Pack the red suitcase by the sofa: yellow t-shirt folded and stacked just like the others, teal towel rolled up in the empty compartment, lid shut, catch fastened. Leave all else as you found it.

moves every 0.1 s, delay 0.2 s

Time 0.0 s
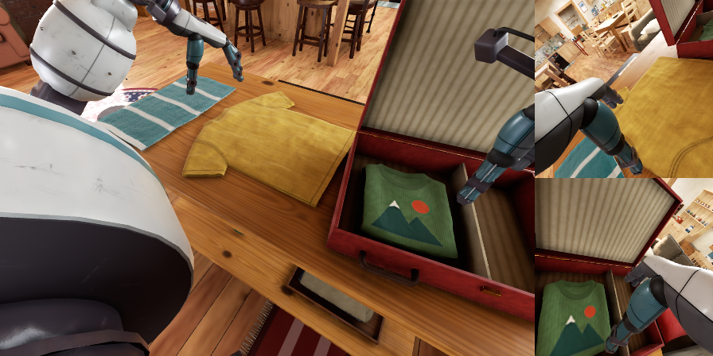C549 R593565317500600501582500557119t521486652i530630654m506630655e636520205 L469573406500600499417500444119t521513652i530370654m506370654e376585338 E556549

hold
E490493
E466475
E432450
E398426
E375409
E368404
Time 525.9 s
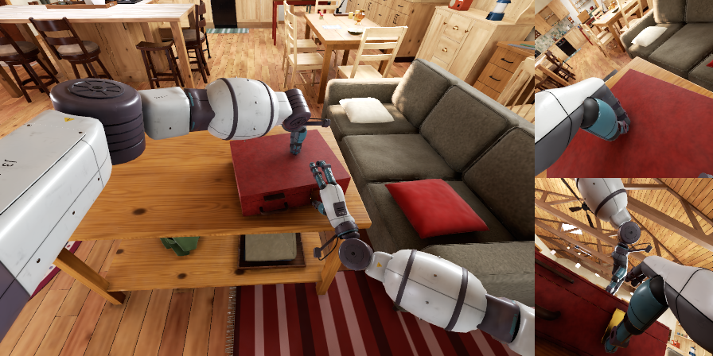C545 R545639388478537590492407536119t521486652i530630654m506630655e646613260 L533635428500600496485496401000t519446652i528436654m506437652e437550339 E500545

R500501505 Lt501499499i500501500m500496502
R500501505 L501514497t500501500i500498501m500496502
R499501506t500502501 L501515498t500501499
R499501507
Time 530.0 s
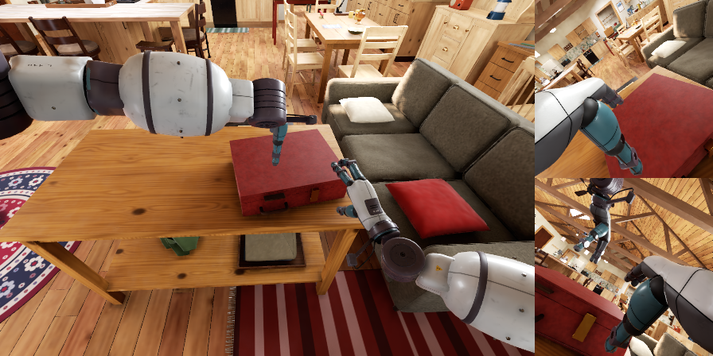C545 R560625372480554582488416553119t522486652i530630654m506630655e665588248 L510606399501599514496514401119t521514652i530372654m506369654e399531327 E500545

R504496500498500500500 L488497485
R503498500 L491498490501499500500
R503499500 L494499494e494496496
R501500500 L497500497
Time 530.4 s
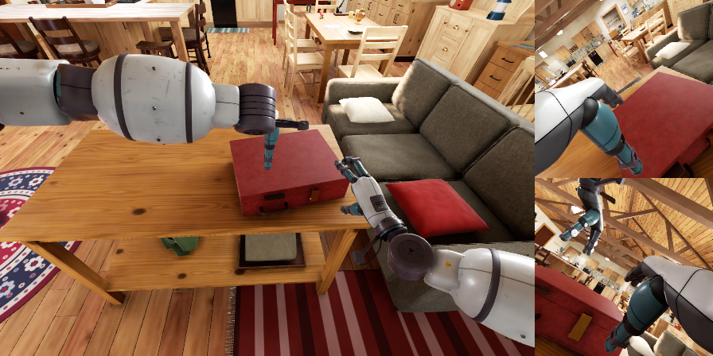C545 R562623372481557580487418555119t522486652i530630654m506630655e666585247 L505604393501599517498517401119t521514652i530372654m506369654e393532324 E500545

hold
hold
hold
hold
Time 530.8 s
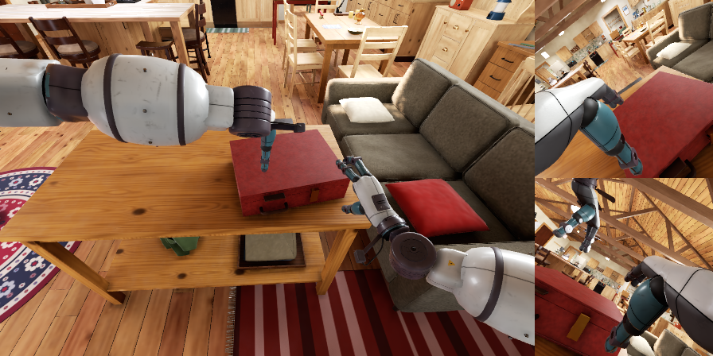C545 R562623372481557580487418556119t522486652i530630654m506630655e666585247 L504604392501598517498517402119t521514652i530372654m506369654e393531324 E500545

hold
hold
R500500499
hold
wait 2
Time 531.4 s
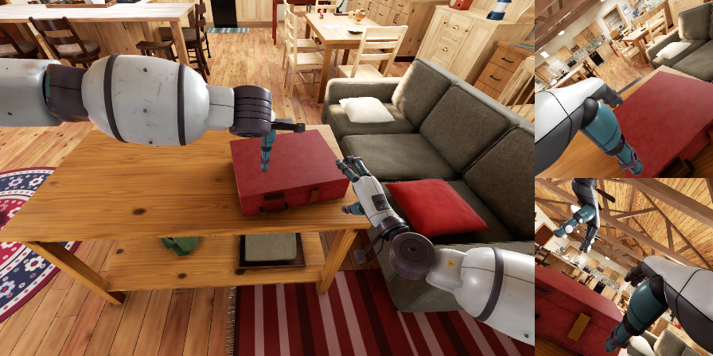C545 R562623372481557580487418556119t522486652i530630654m506630655e666585247 L504604392501598517498517402119t521514652i530372654m506369654e393531324 E500545

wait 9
B493500500
B480500500
R500499498500500499500 B463500500
B450500500
B440500500
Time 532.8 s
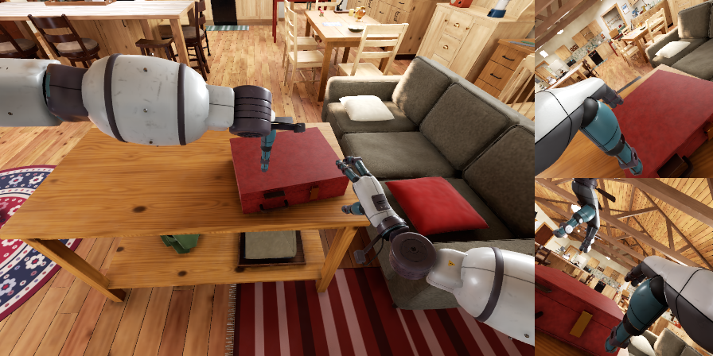C545 R562624371481558579487418556119t522486652i530630654m506630655e666585245 L504606391501599516498516401119t521514652i530372654m506369654e393530321 E500545

B436500500
B437500500
L500502502 B444500500
R500502502 B455500500
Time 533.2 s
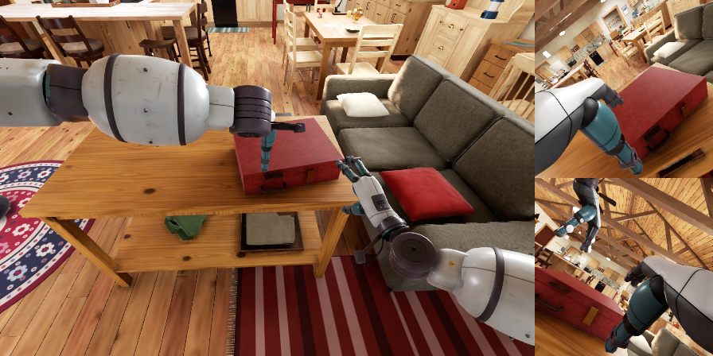C545 R563623372481557580486418556119t522486652i530630654m506630655e666585248 L504604392501598517498517402119t521514652i530372654m506369654e393531325 E500545

B470500500
B486500500
hold
hold
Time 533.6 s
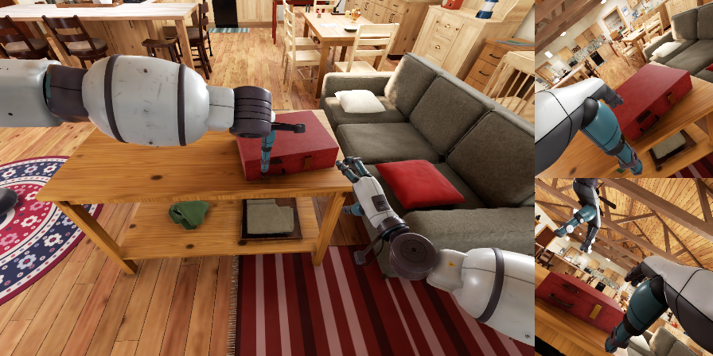C545 R563623372481557580486418555119t522486652i530630654m506630655e666585250 L504604392501598518498518402119t521514652i530372654m506369654e393531327 E500545

hold
hold
hold
hold
